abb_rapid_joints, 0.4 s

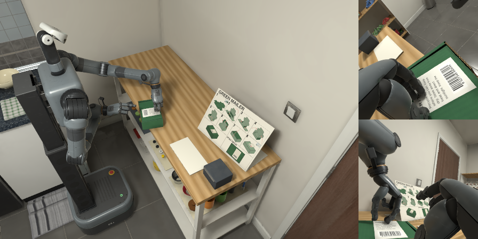R joints -19 9 -64 102 -102 -88 122, 358 -24 990, 83 -16 -53, 34 -61 71, 69, tips 17 -12 122, 29 102 125, 6 44 75, -13 40 66. L joints 49 23 -48 89 72 -80 -43, 528 -42 950, 3 14 -99, 21 97 14, 23, tips 17 -27 123, 25 -66 125, 6 -66 125, -13 -40 67. Torso joints 744. Base. Camera 48 -1223 2113, 34 62 -71, 87 -48 0
T_ROB_R: MoveAbsJ [-18.9,9.1,-63.5,101.7,-102.0,-88.3,122.2], vmax, fine, tool0;
T_ROB_R: g_MoveTo 68.6;
T_ROB_R: Set_thumb [16.6,-12.2,122.1];
T_ROB_R: Set_index [28.7,102.1,124.8];
T_ROB_R: Set_middle [5.6,43.6,74.6];
T_ROB_R: Set_ring [-13.1,39.9,66.3];
T_ROB_L: MoveAbsJ [48.5,22.8,-48.4,88.9,71.5,-80.1,-43.0], vmax, fine, tool0;
T_ROB_L: g_MoveTo 22.9;
T_ROB_L: Set_thumb [16.6,-26.8,123.3];
T_ROB_L: Set_index [25.3,-66.2,125.0];
T_ROB_L: Set_middle [5.6,-66.2,124.9];
T_ROB_L: Set_ring [-13.1,-40.2,67.1];
Set_torso [744.4];
Set_base [0.0,0.0,0.0];

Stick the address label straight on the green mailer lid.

T_ROB_R: MoveAbsJ [-17.8,9.6,-62.4,100.1,-101.0,-86.9,122.5], vmax, fine, tool0;
T_ROB_R: g_MoveTo 57.0;
T_ROB_R: Set_thumb [16.6,-4.8,123.9];
T_ROB_R: Set_index [28.5,97.9,125.0];
T_ROB_R: Set_middle [5.6,43.6,75.6];
T_ROB_R: Set_ring [-13.1,39.9,67.4];
T_ROB_L: MoveAbsJ [50.7,20.9,-48.3,82.0,71.0,-78.7,-43.5], vmax, fine, tool0;
T_ROB_L: g_MoveTo 26.9;
T_ROB_L: Set_thumb [16.8,-27.2,123.3];
T_ROB_L: Set_index [25.2,-71.2,125.2];
T_ROB_L: Set_middle [5.6,-69.1,125.8];
T_ROB_L: Set_ring [-13.1,-40.7,66.9];
Set_base [0.1,0.0,0.0];
